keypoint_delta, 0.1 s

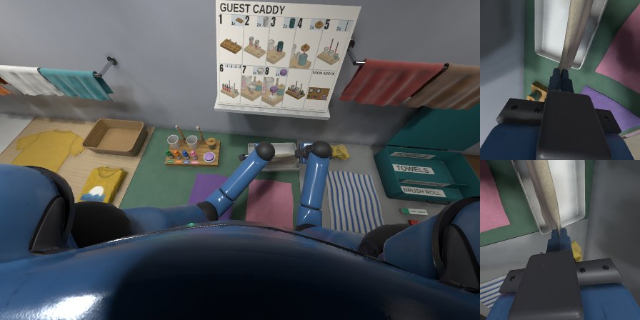R 303 722 416, -1 90 43, -1 -43 90, 4. L 92 722 411, -1 90 43, 1 43 -90, 4. Base. Camera 901, 0 88 47, 100 0 0

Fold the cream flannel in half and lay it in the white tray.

R505505522502496512502498503 L506505523500496512500498503 B500500500
